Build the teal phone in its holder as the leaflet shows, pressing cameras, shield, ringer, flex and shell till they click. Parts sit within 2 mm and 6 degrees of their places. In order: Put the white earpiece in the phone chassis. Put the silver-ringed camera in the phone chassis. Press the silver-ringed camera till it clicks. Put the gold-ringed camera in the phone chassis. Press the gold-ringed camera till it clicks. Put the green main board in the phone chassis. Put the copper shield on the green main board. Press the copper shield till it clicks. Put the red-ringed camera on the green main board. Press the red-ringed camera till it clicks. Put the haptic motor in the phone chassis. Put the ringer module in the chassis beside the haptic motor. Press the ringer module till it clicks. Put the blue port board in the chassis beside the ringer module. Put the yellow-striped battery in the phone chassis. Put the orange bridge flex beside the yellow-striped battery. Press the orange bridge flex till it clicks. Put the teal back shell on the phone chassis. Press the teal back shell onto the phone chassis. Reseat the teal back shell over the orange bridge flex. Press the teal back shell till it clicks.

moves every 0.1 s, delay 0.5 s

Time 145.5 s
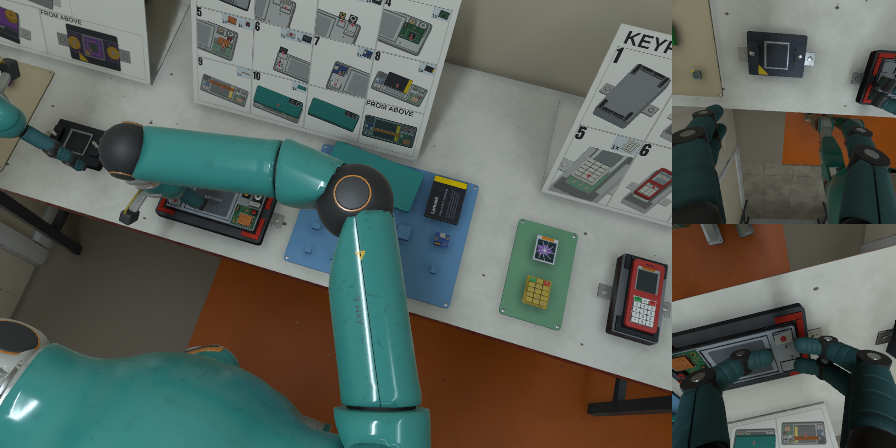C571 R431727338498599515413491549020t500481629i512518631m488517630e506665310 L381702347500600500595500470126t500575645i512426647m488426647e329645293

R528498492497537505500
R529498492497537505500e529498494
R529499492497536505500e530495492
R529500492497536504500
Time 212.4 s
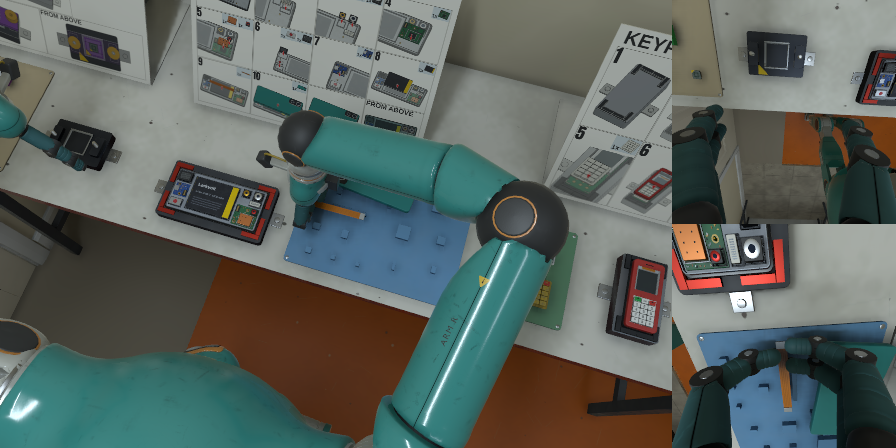C571 R486732336499600500532500595004t500488629i512509630m488509630e546649297 L381702347500600500595500470126t500575645i512426647m488426647e329645293

R467492503e472494511
R461491503
R458491503
R458493503
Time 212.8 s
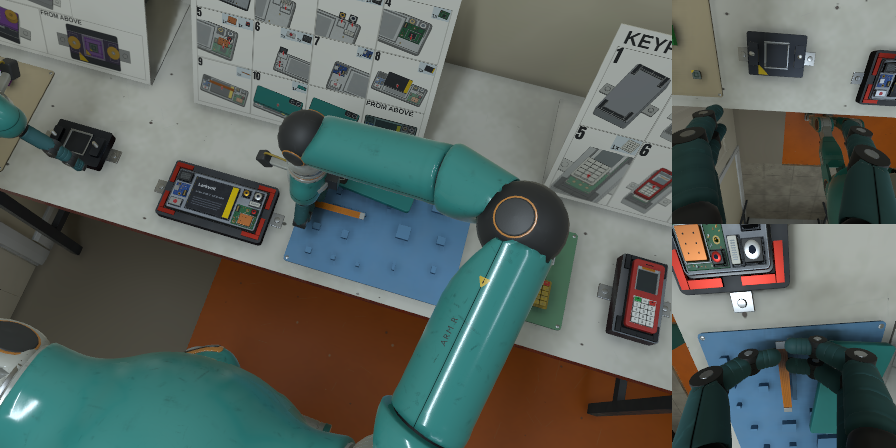C571 R484731336499600500532500595004t500488629i512509630m488509630e545649297 L381702347500600500595500470126t500575645i512426647m488426647e329645293

R457492503500500500500
R457493503e460499507
R456495503e458499505
R457497503
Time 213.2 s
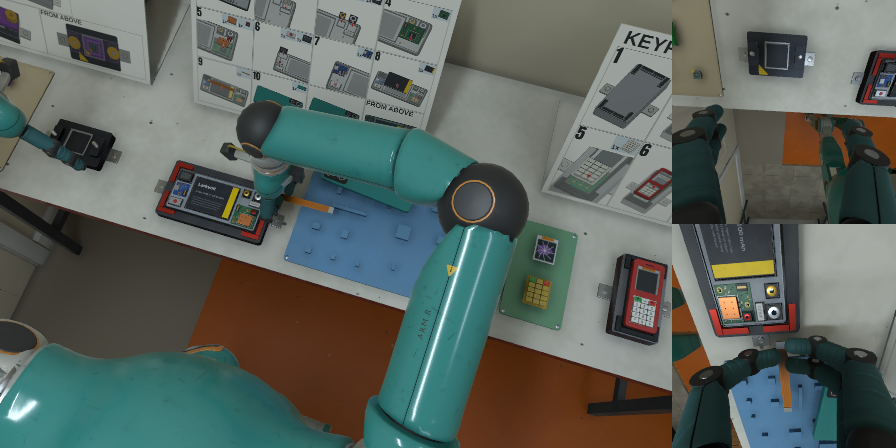C571 R468728337499600500532500595004t500488629i512509630m488509630e532647302 L381702347500600500595500470126t500575645i512426647m488426647e328645293

R461500503
R467506503
R477508502
R488509501
